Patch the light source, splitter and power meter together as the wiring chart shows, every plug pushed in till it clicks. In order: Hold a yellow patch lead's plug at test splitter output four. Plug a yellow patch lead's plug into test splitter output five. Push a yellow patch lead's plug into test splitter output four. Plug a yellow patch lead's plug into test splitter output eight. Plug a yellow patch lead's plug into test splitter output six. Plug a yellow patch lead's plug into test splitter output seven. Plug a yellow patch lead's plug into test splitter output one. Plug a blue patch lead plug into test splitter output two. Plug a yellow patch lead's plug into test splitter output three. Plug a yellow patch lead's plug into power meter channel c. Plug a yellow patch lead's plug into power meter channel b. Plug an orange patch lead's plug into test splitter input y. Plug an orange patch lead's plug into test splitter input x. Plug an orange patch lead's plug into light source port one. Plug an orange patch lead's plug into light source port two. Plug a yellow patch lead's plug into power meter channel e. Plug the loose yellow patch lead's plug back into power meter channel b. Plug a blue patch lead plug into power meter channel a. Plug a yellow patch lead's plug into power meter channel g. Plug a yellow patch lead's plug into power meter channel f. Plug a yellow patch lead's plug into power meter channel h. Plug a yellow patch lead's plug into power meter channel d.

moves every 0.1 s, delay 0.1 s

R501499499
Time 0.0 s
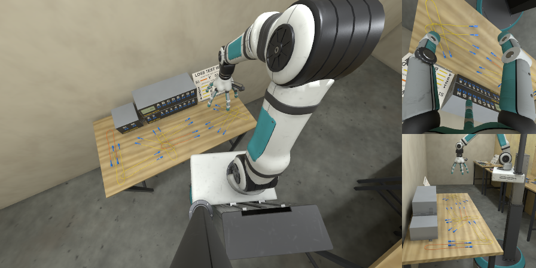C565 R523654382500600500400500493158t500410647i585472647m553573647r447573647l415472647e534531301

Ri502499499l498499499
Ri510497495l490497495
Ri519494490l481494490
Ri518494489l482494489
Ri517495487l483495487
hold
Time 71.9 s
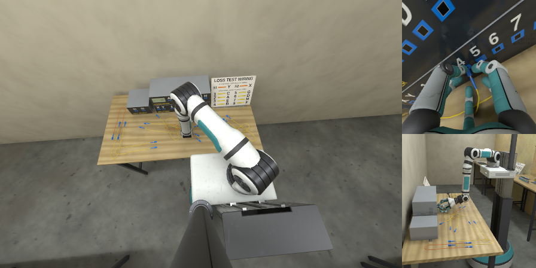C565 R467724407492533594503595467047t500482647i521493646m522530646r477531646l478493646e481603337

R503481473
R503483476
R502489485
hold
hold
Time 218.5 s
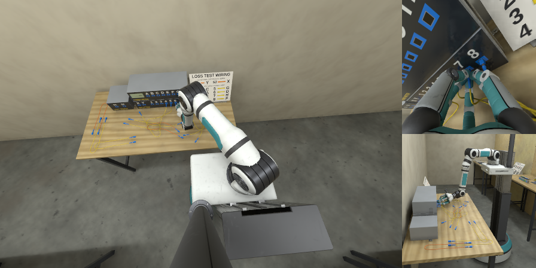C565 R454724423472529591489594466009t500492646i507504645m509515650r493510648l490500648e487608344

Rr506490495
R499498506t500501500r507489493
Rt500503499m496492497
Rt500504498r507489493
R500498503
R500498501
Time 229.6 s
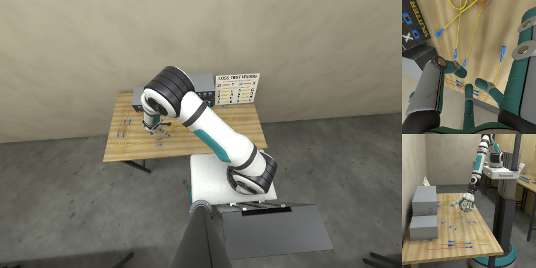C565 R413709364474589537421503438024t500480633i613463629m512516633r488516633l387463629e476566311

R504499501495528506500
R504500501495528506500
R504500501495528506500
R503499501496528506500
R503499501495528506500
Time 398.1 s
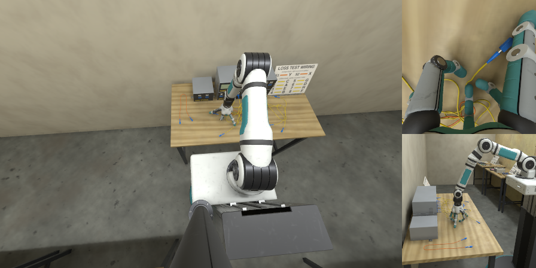C565 R542737401500600499553500585026t500479633i611464631m512517632r488517633l387463629e541584354

R500473499
R501478500
hold
hold
hold
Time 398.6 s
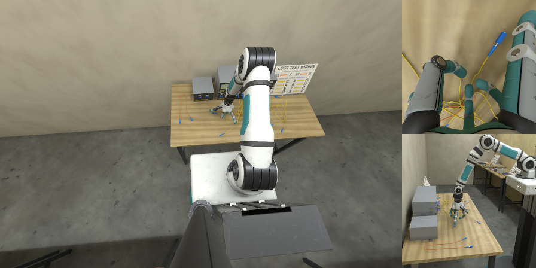C565 R542730401500600500553500585026t500479633i611464631m512517632r488517633l387463629e541578352

R500499499
hold
hold
R501499499
hold
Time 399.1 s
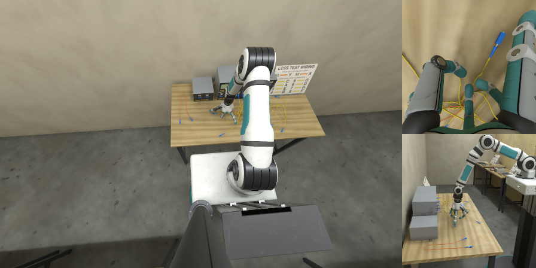C565 R542730401500600499553500585026t500479633i611464631m512517632r488517633l387463629e541578351

hold
hold
hold
hold
hold
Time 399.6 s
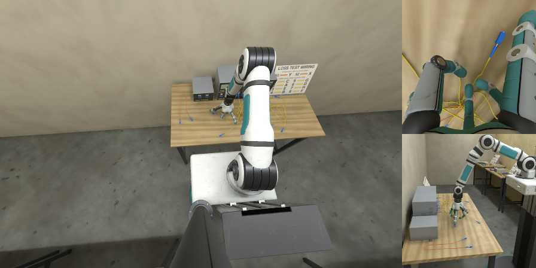C565 R542730401500600499553500585026t500479633i611464631m512517632r488517633l387463629e541578351

hold
hold
hold
hold
hold
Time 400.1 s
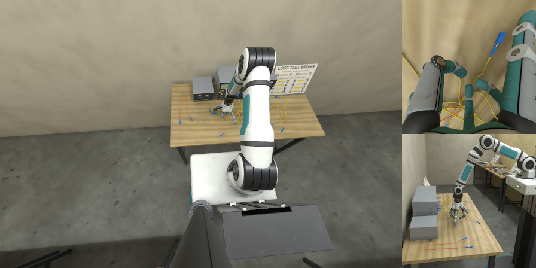C565 R542730401500600499553500585026t500479633i611464631m512517632r488517633l387463629e541578351

hold
hold
hold
hold
hold
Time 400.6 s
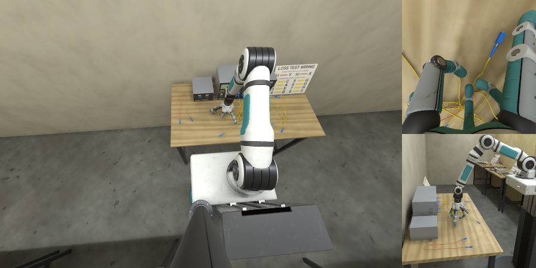C565 R542730401500600499553500585026t500479633i611464631m512517632r488517633l387463629e541578351

hold
hold
hold
hold
hold
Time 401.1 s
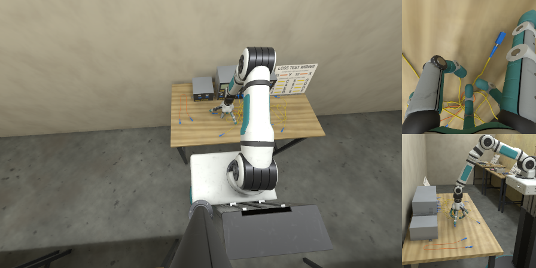C565 R542730401500600499553500585026t500479633i611464631m512517632r488517633l387463629e541578351

hold
hold
hold
hold
hold
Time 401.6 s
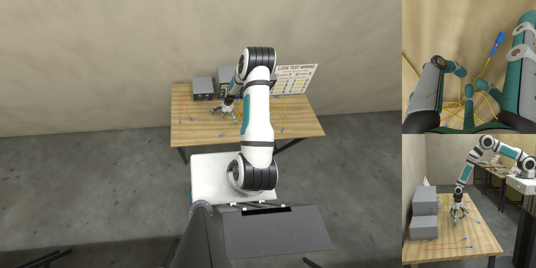C565 R542730401500600499553500585026t500479633i611464631m512517632r488517633l387463629e541578351

hold
hold
hold
hold
hold
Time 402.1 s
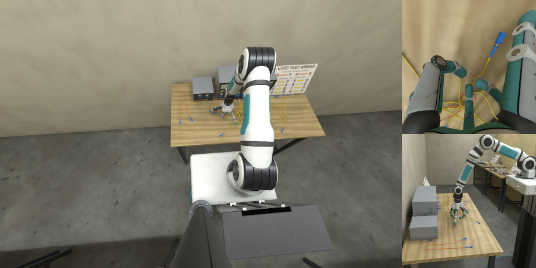C565 R542730401500600499553500585026t500479633i611464631m512517632r488517633l387463629e541578351

hold
hold
R497494501500505501500t500501500i502499498
R493489502500512503500i503498497m499499500r500499500
R491485503499518505500
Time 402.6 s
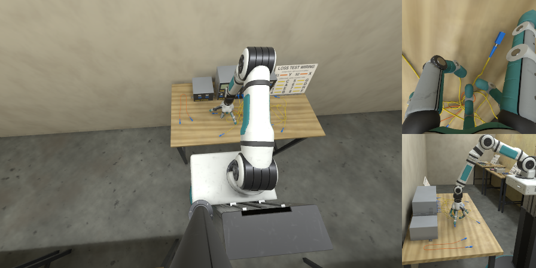C565 R542729401500600499555501583026t500479633i611464631m512517632r488517633l387463629e541577351

R490483503498523506500i502499498
R489482504498526507500
R489483504497526508500
R488491504496525509500
R486499505495525509500
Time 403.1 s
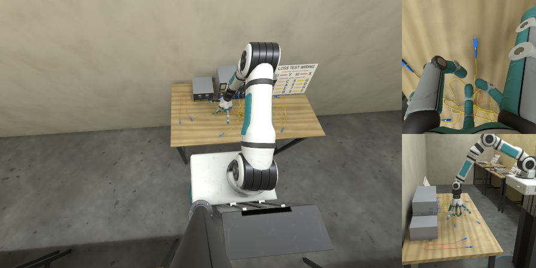C565 R535721403488599499584511553024t500480633i613463629m512516632r488516633l387463629e541573349

R485506506494525510500
R486510505494523509500
R488510504495517507500
R490508503497510505500
R494504501499505503500
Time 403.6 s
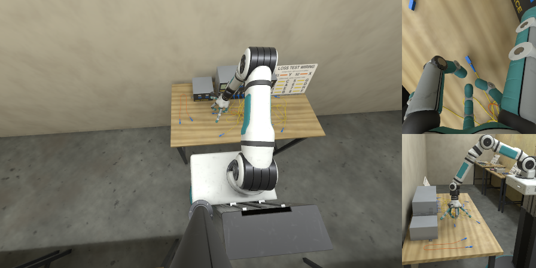C565 R527724407472596497595528511024t500480633i613463629m512516632r488516633l387463629e542579352

hold
hold
hold
R501508499
R501517499
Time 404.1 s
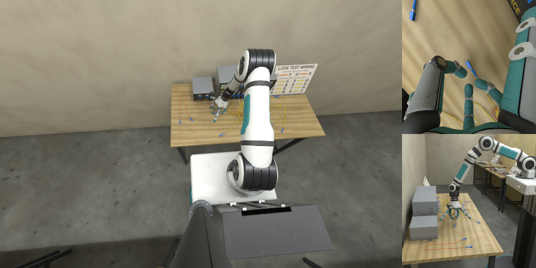C565 R525725407469595498595531507024t500480633i613463629m512516632r488516633l387463629e542580352

R501522499
R501520500
R501515498
R500509499
R500504499
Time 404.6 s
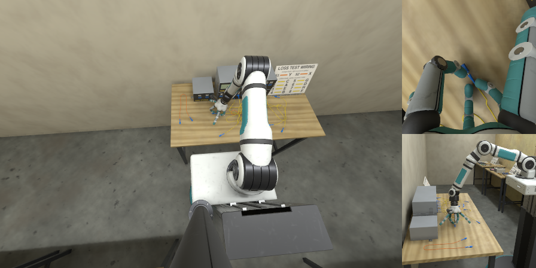C565 R525735407469595497595531507024t500480633i613463629m512516632r488516633l387463629e542588355

hold
hold
Rt500502500m499499501r501499501
Rt500505500m497497501r503497501
Rt500505500m497496500r503496500
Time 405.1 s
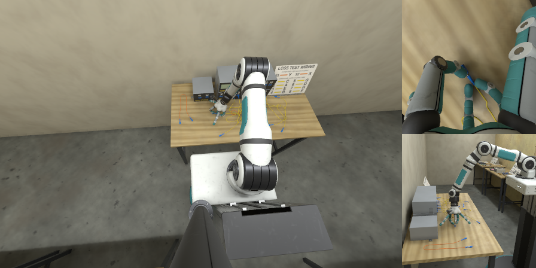C565 R525736407470595498595531507023t500481633i613463629m512516632r488515632l387463629e542589356

Rt500502500m499498500r502498500
Rt500502498i499501501m499498498r502498498l501500501
Rt500504497i496502504m498497498r503497498l503501503
Ri493502506l506502505
Ri494502505l506502505
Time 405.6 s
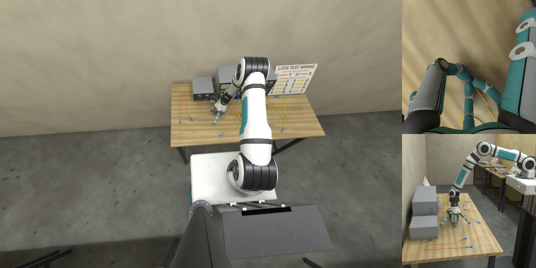C565 R525736407469595498595531507013t500487631i612464630m509512632r491511632l388464630e542589356

Rt500502500i494502505m497498499l506502505
Rt500501500i494502505l506502505
Rt500497503i507498494m499501501r500501501l495498496
Ri507498494l492498494
R501497499i508497493r501502501l492498493
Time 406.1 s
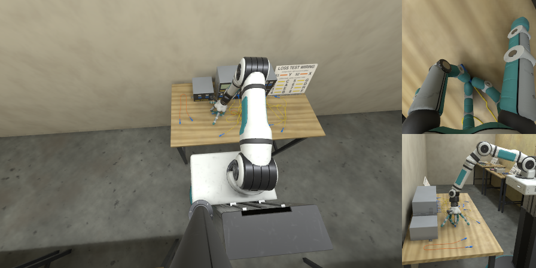C565 R525736407469595498595531507009t500489631i605466636m508510632r492510632l395466636e542589355

R501494499t500498502m499501501
R501485500t500499501i503499497
R500469500t500500499l498499498
R500463500t500501499l498499498
R501477498
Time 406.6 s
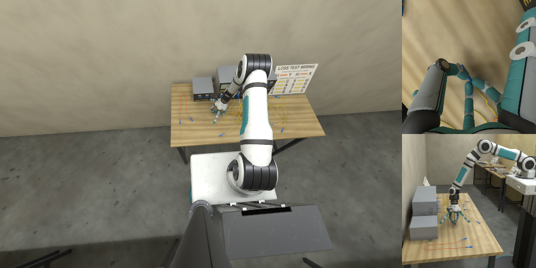C565 R525730407469595498595531507013t500486633i613463629m508512633r492512633l391465632e542584353

Rm498500499l496499496
Rr501499499
Rm498499499
Rl496498496
Rr502499499
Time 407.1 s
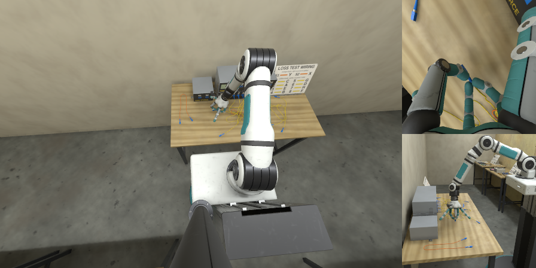C565 R525724407469595498595531507012t500487632i613463629m508512633r491512633l390465632e542579352

Rm499499499l497499497
Rl496499496
Ri489504509l507502506
Ri488504510l511504510
Ri487504510l512504510
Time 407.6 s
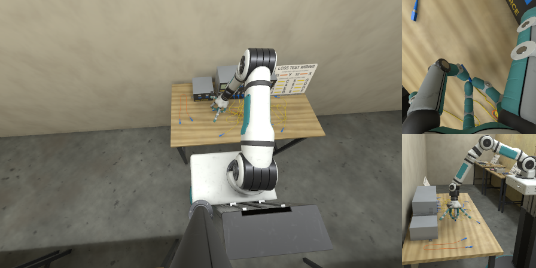C565 R525724407469595498595531507011t500487632i608465634m508511633r492511633l390464631e542579352

Ri487504509l513504509
Ri486504508l513504509
Ri486505507l514504508
Ri486505507l514504507
Ri486505506l514505507
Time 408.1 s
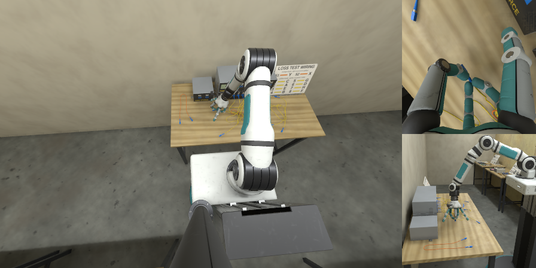C565 R525724407469595498595531507011t500487632i589471646m508511633r492511633l406470644e542579352

Ri485505505l514505506
Ri485505504l515505505
hold
hold
Ri505498497l494498498
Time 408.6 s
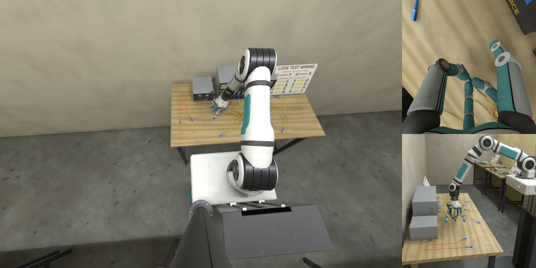C565 R525724407469595498595531507011t500487632i569478653m508511633r492511633l431478655e542579352

Ri485505502l498499499
Ri485505502l515505503
Ri485505501l515505503
Ri485505500l515505502
Ri485505499l511504501
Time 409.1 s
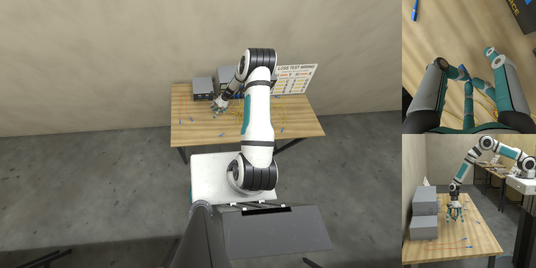C565 R525724407469595498595531507011t500487632i555482654m508511633r492511633l444482657e542579352

Ri485505499l510503500
Ri485505498
hold
hold
Ri486504496l494498499
